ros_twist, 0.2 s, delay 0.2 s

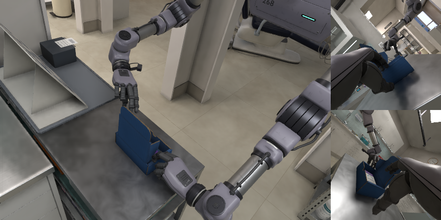R 430 -265 99, 40 46 -80, 31 75 58, 96, tips 15 -12 123, 26 105 124, 5 108 125, -11 40 66, -27 38 59. L 487 -39 43, 1 -74 -68, 8 67 -73, 44, tips 15 -17 125, 23 -77 125, 5 -76 125, -11 -40 66, -27 -38 59. Base. Camera 858 199 697, -60 -43 -68, -68 72 15

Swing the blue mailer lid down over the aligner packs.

right_twist: {linear: {x: 0.086, y: -0.023, z: 0.093}, angular: {x: 0.42, y: 0.51, z: 0.00}}
right_gripper: {position: 0.096}
right_thumb: {thumb_x: 0.000, thumb_y: 0.000, thumb_z: 0.000}
right_index: {index_x: 0.000, index_y: 0.000, index_z: 0.000}
right_middle: {middle_x: 0.000, middle_y: 0.000, middle_z: 0.000}
right_ring: {ring_x: 0.000, ring_y: 0.000, ring_z: 0.000}
right_little: {little_x: 0.000, little_y: 0.000, little_z: 0.000}
left_twist: {linear: {x: 0.000, y: 0.000, z: 0.000}, angular: {x: 0.00, y: 0.00, z: 0.00}}
left_gripper: {position: 0.029}
left_thumb: {thumb_x: 0.000, thumb_y: 0.000, thumb_z: 0.000}
left_index: {index_x: 0.000, index_y: 0.000, index_z: 0.000}
left_middle: {middle_x: 0.000, middle_y: 0.000, middle_z: 0.000}
left_ring: {ring_x: 0.000, ring_y: 0.000, ring_z: 0.000}
left_little: {little_x: 0.000, little_y: 0.000, little_z: 0.000}
cmd_vel: {linear: {x: 0.000, y: 0.000}, angular: {z: 0.00}}
